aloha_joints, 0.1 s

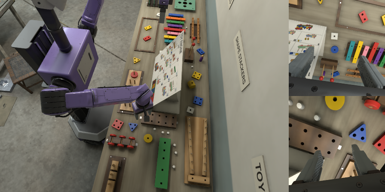R joints 153 28 24 104 -19 -77 -68, 496 -232 91, 2 -3 -100, -85 -52 0, 63. L joints 159 14 6 65 24 -117 39, 530 321 303, 0 0 -100, 0 100 0, 94. Torso joints 585. Base. Camera 551 -605 950, -6 49 -87, 99 14 1
[2.773, 0.238, 0.110, 1.126, 0.422, -2.039, 0.678, 1.00, 2.667, 0.484, 0.423, 1.809, -0.337, -1.336, -1.189, 0.67, 0.585, 0.000, 0.000, 0.000]

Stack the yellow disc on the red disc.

[2.772, 0.238, 0.110, 1.124, 0.422, -2.040, 0.678, 1.00, 2.612, 0.560, 0.346, 1.677, -0.343, -1.378, -1.261, 0.67, 0.585, 0.000, 0.000, 0.000]
